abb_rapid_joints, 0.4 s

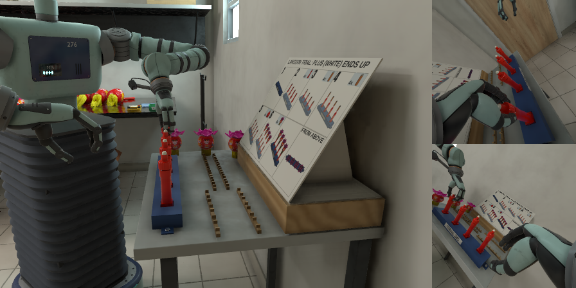R joints 92 60 -108 55 -12 68 75, 622 -247 958, -2 45 -89, 47 79 39, 30, tips 13 18 105, 18 60 105, 4 61 105. L joints 71 59 -70 126 68 -81 88, 456 101 904, -1 1 -100, -91 42 1, 18, tips 13 -23 104, 18 -54 105, 4 -54 105. Torso joints 230. Base. Camera 1096 -492 1107, -58 76 -28, 79 61 0
T_ROB_R: MoveAbsJ [91.6,60.4,-107.8,55.1,-11.7,68.5,74.6], vmax, fine, tool0;
T_ROB_R: g_MoveTo 30.5;
T_ROB_R: Set_thumb [13.0,17.6,104.5];
T_ROB_R: Set_index [18.1,60.5,105.3];
T_ROB_R: Set_middle [3.9,60.8,105.4];
T_ROB_L: MoveAbsJ [71.5,58.9,-69.8,126.0,68.0,-80.6,87.7], vmax, fine, tool0;
T_ROB_L: g_MoveTo 18.0;
T_ROB_L: Set_thumb [13.5,-23.3,104.1];
T_ROB_L: Set_index [18.2,-53.5,105.0];
T_ROB_L: Set_middle [3.7,-54.3,104.9];
Set_torso [229.8];
Set_base [0.0,0.0,0.0];

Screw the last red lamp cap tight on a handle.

T_ROB_R: MoveAbsJ [91.6,60.3,-107.8,55.0,-11.8,68.5,74.7], vmax, fine, tool0;
T_ROB_R: g_MoveTo 30.3;
T_ROB_R: Set_thumb [13.1,17.0,104.6];
T_ROB_R: Set_index [18.1,60.0,105.4];
T_ROB_R: Set_middle [3.9,60.4,105.4];
T_ROB_L: MoveAbsJ [71.7,63.2,-69.1,113.3,100.8,-53.8,5.6], vmax, fine, tool0;
T_ROB_L: g_MoveTo 3.0;
T_ROB_L: Set_thumb [14.0,-39.3,99.1];
T_ROB_L: Set_index [17.5,-43.6,102.2];
T_ROB_L: Set_middle [4.0,-47.4,103.2];
